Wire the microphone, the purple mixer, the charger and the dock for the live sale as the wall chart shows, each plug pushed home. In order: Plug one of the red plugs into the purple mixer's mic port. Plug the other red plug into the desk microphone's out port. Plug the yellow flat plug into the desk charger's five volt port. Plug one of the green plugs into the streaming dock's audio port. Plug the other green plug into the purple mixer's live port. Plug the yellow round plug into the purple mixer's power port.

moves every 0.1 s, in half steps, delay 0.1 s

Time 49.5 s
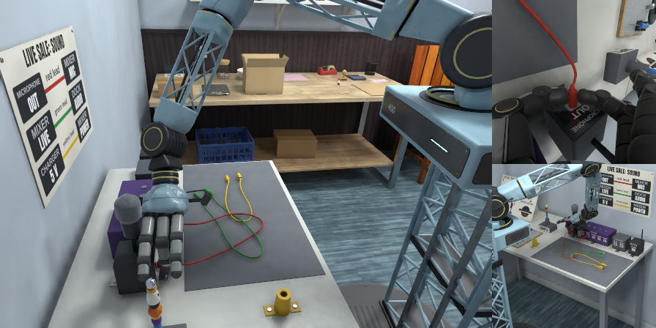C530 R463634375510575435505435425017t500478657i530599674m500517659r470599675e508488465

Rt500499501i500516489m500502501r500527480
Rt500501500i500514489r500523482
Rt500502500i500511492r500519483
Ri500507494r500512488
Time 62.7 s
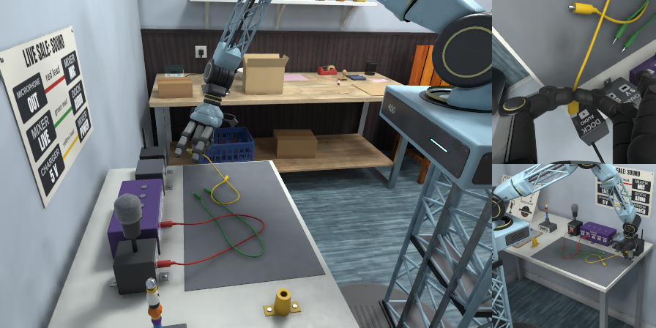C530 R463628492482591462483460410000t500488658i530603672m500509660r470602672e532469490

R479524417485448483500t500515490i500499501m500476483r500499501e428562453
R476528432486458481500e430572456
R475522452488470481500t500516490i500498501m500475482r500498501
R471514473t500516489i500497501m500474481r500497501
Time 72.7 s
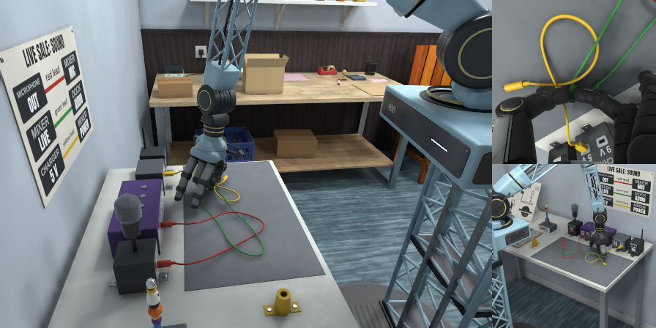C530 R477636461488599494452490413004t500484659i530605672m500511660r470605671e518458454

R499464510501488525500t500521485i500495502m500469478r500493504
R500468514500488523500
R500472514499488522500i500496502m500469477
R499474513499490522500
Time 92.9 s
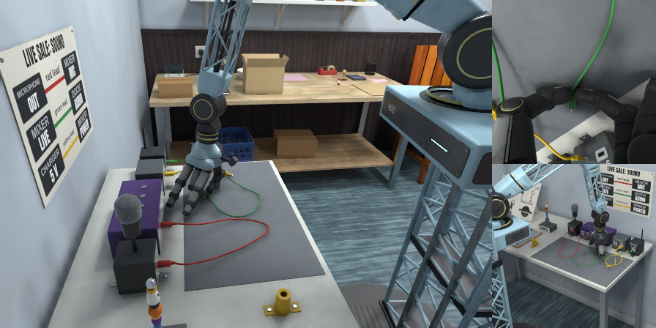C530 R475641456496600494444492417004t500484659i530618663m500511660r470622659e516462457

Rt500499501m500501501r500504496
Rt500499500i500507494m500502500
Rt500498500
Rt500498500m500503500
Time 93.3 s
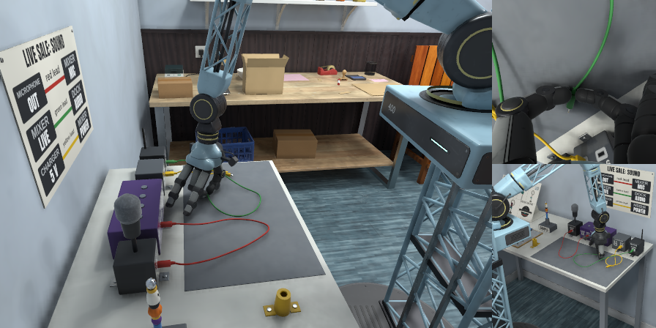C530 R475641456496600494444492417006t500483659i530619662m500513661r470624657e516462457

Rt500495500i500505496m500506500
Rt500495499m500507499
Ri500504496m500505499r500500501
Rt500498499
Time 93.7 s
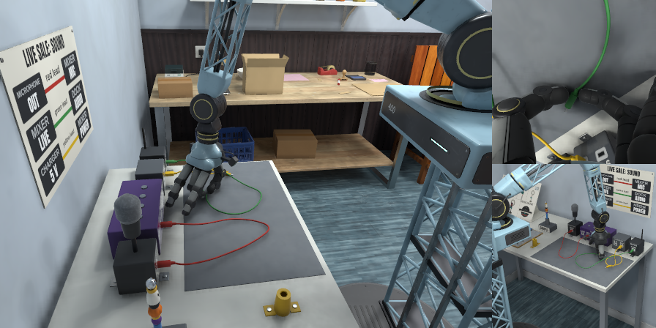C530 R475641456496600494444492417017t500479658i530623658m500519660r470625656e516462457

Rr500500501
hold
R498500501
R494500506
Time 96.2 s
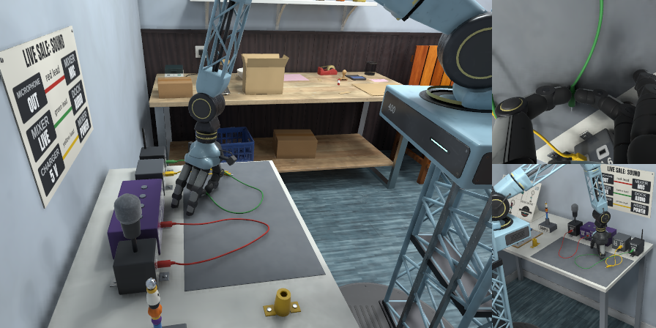C530 R474641457496600494444492417004t500484659i530600674m500511659r470598675e517463458

R499460494e513468483
R497456488495490508500t500521484i500497501r500498501e527464509
R496466482489478516500e541476555
R496478482483472522500e551492593
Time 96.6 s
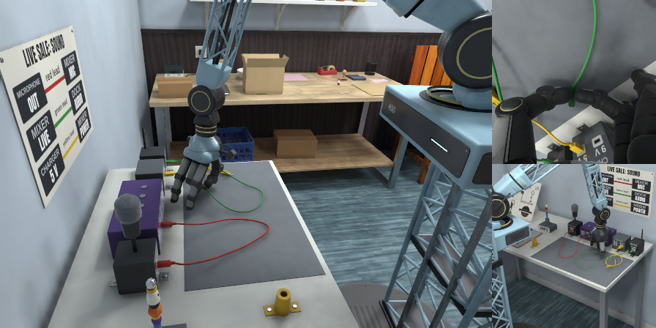C530 R474634455493599492448489415004t500484659i530596676m500511659r470595676e521457461

R495480477479468523500e557506610
R492482472478466521500e559520617
R490484469477464519500e559534617
R486488462470458516500e555556621
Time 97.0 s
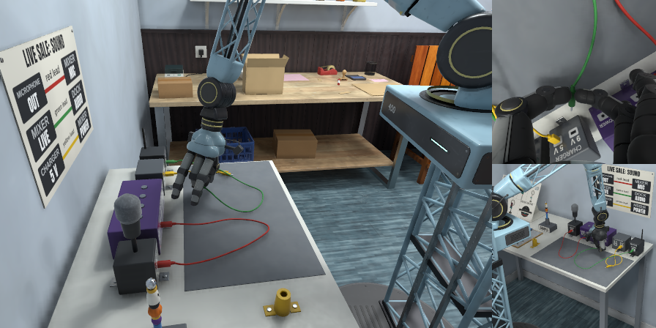C530 R472630449482595476471472409004t500484659i530595676m500511659r470595676e532459481

R483494454464450511500m500473482e545582618
R479504452459446502500
R478512453458448493500
R476516458462456484500
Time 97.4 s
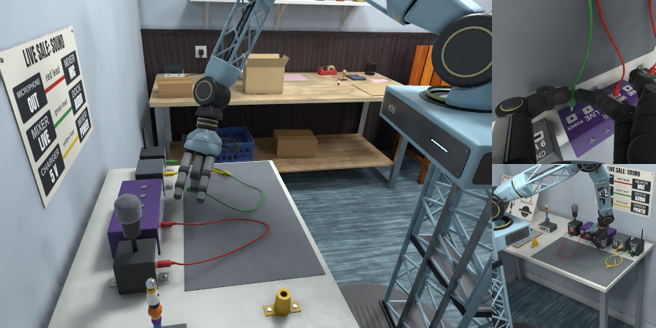C530 R469629440491586449503449414004t500484659i530595676m500511660r470595676e536477499

R475516464470466479500
R468514475483480485500
R464512485
R475506494497500499500
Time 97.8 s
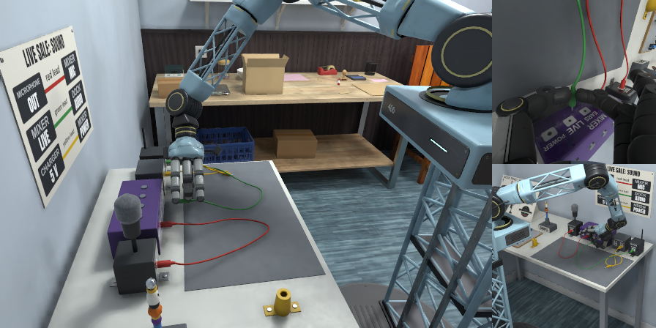C530 R463632433512576436513435425004t500485659i530595676m500512661r470595676e528492498

hold
hold
Rm500471479
hold
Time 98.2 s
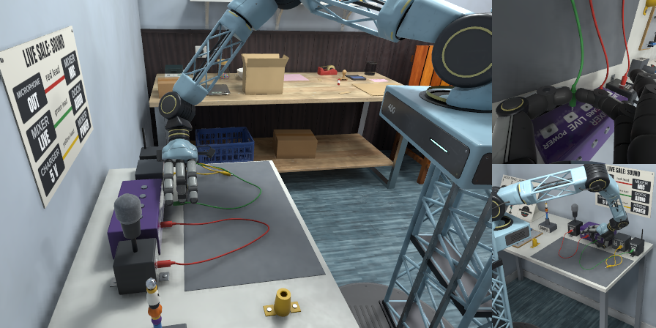C530 R461632433512575435513434426004t500485659i530595676m500512661r470595676e528494498

R497500499
R493500500501502502500
R490500499502504503500
R488500500
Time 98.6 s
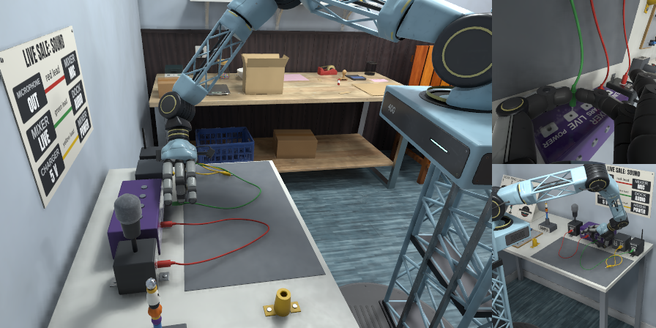C530 R460633432511576435512435425004t500485659i530595676m500512661r470595676e528494498

R488500500
R490502499
R489502497
R489500497
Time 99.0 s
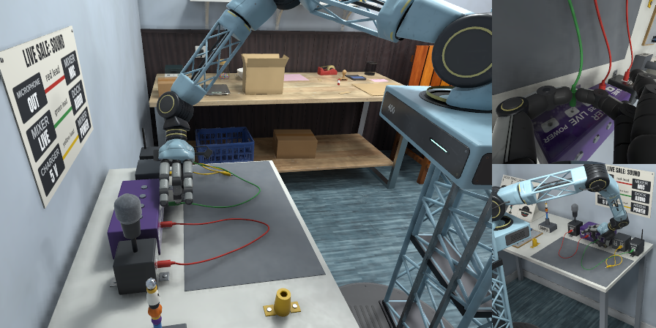C530 R458633432510576436512435425004t500485659i530595676m500512661r470595676e527494497

R489500497
R492500498
R490500499
R487500499
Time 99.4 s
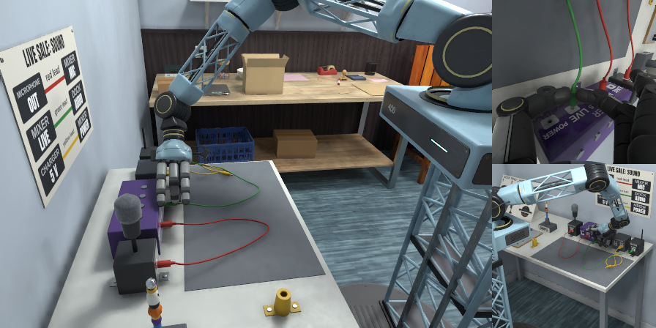C530 R456633432510576436512435425004t500485659i530595676m500512661r470595676e526495496

R486500497
R487500499
R485500498
R485500498
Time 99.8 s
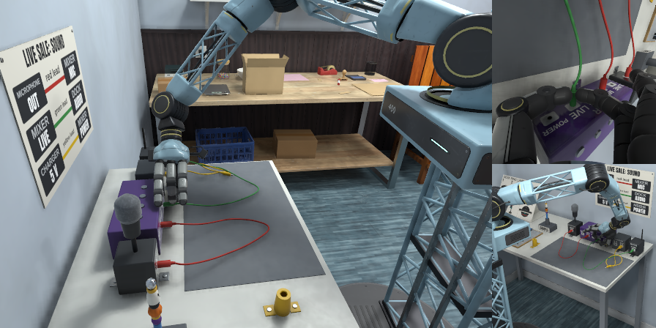C530 R454633432510576435512435425004t500485659i530595676m500512661r470595676e525496495

R485498498
hold
R492500498
hold
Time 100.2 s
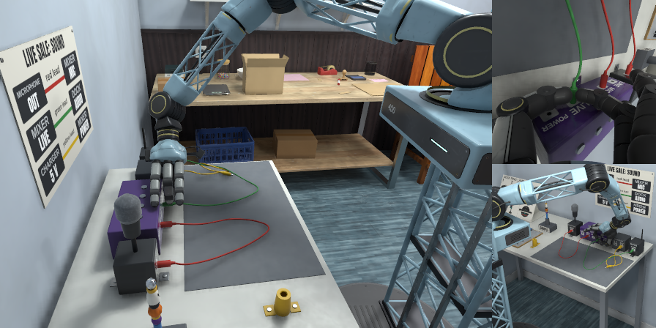C530 R453633431510576435512435425004t500485659i530595676m500512661r470595676e524496495

hold
R497500499
R503500501t500515489m500477485
Rt500505497m500491496
Rt500499500m500500501
Rm500501500
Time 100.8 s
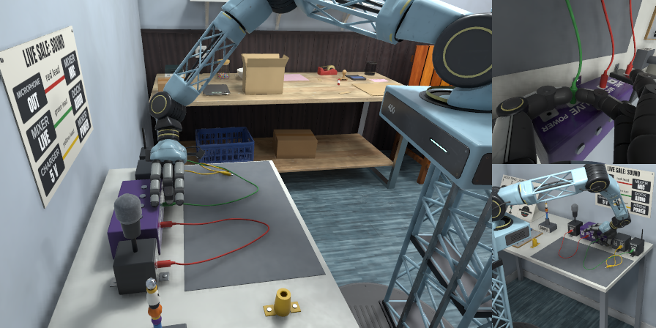C530 R453633431510576435512435425004t500485659i530595676m500512661r470595676e524496495

Rt500499500
Rt500498500m500502500
Rt500496500m500504500
Rt500494500i500510495m500507500r500510495
Rt500493500i500519489m500508499r500517491
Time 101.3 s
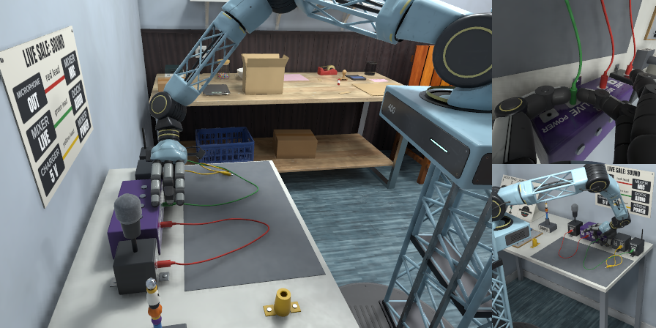C530 R453633431510576436512435425009t500482659i530595676m500515661r470595676e524496495

Ri500520488r500520488
Rt500497499i500519487m500503499r500516489
Ri500513491r500514490
Ri500509493r500510492
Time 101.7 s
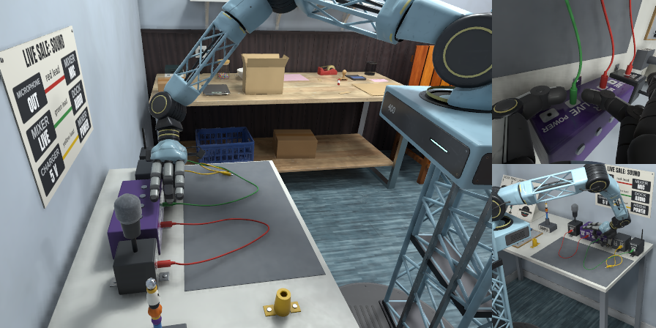C530 R453633431510576436512435425021t500477658i530620661m500521660r470618663e524496495

hold
Rr500503497
Ri500501499
hold
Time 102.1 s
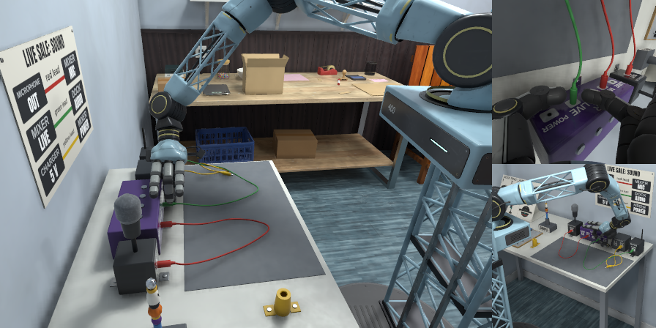C530 R453633431510576436512435425021t500477657i530624657m500521660r470624657e524496495

Rr500501499
R504492507
R511478521
R516468530500508504500m500499499
R521468529503522512500t500503499i500498502m500495498r500498502
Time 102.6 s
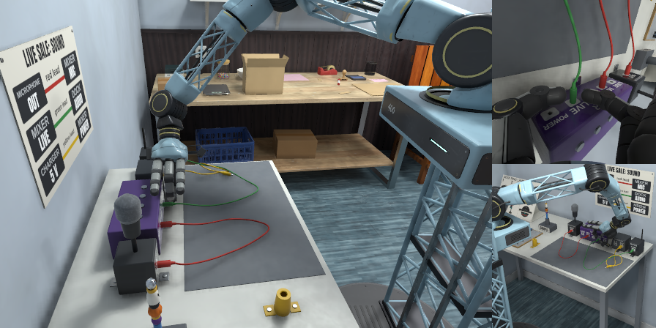C530 R454630434509576436512435425021t500477657i530624657m500521660r470624657e528493497

R523472526505538516500t500501500i500501500m500499500r500501500
R523470526508552516500t500502499i500499500m500497499r500499501
R521472527506560517500t500505498i500496503m500493497r500494505
R522472528505564516500t500500501i500500499m500499500r500499500
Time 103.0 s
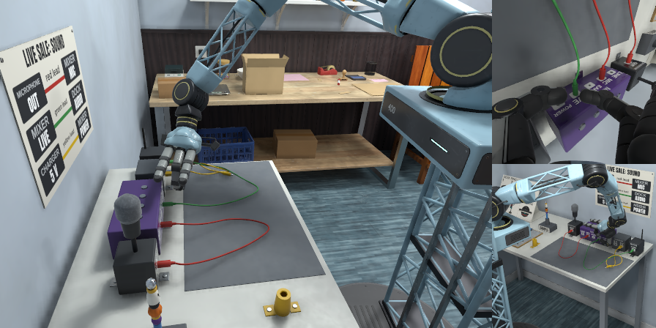C530 R458624440483578440496439421017t500478657i530623659m500518659r470624657e543481507

R525476529502564515500t500500501i500503497m500502501r500502499
R525480529501564513500i500503497
R525486529499564510500
R524490530496564509500
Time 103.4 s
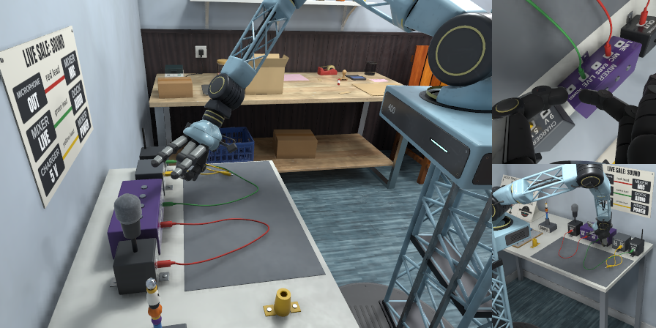C530 R462620446452577457468439428016t500479658i530617663m500518659r470625657e561480519

R524494530495564508500i500505496m500501501e582570567
R525498532493564507500e577584563
R524500535492562505500e565586551
R521502534490562504500i500505496e551582541
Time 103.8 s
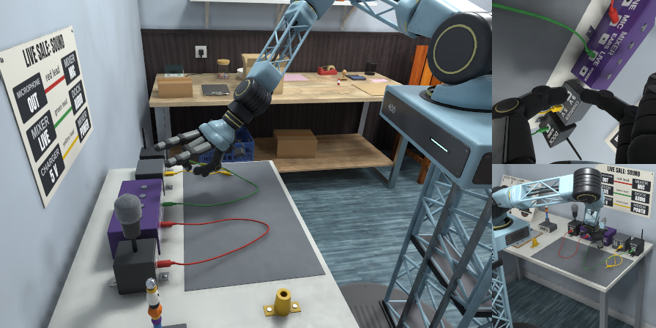C530 R467619453435573480442435451017t500479658i530620662m500519660r470625657e575493530

R520500532488562500500i500504496e534574528
R522502531486562497500e522564520
R520502532483562496500i500504496e513554513
R520502532482562494500i500503497e505546508
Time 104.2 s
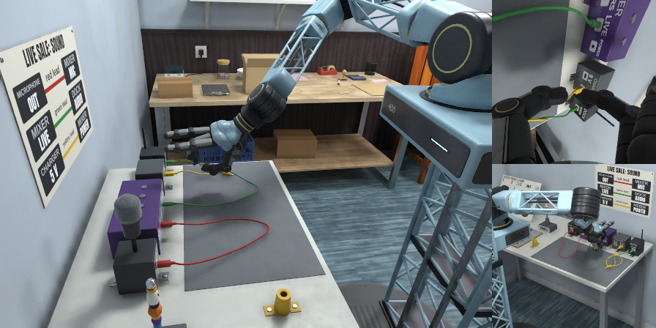C530 R471618461432573502427433486017t500479658i530621661m500519660r470625657e581506535

R518500533481562493500e501540506
R518500533480560491500e499536503
R517500534479560489500i500503497e496530500
R517502534479560489500e497526502
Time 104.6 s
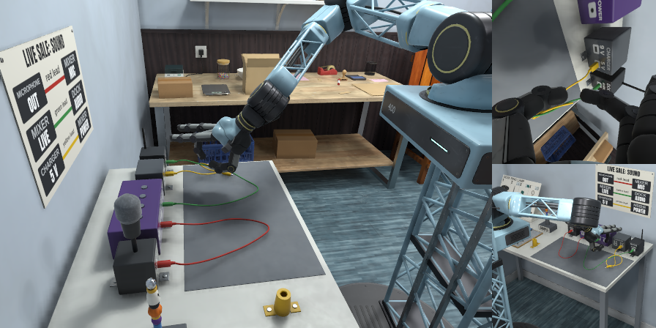C530 R475618467439577518426437522018t500479658i530620661m500519660r470625657e582512536

R514504534476560489500i500503497e494526499
R515508531475560487500i500503497e498532501
R515510531475560487500i500503497e497534499
R514514529475560487500i500507494e497534502
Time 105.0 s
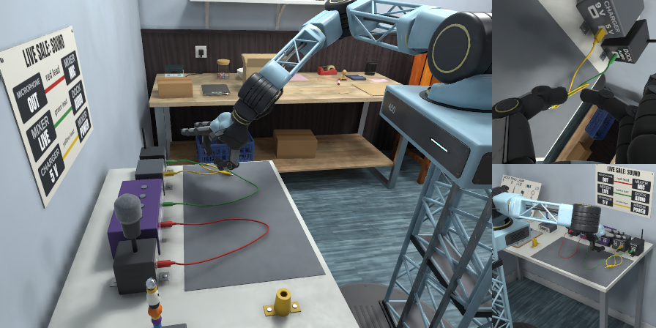C530 R479619474455585527439449560018t500479658i530618663m500519660r470625657e583517536

R512516530475560487500e498534501
R511518529475560487500i500507494e504536502
R510524527475560487500e502546499
R509526525475560487500e504546500
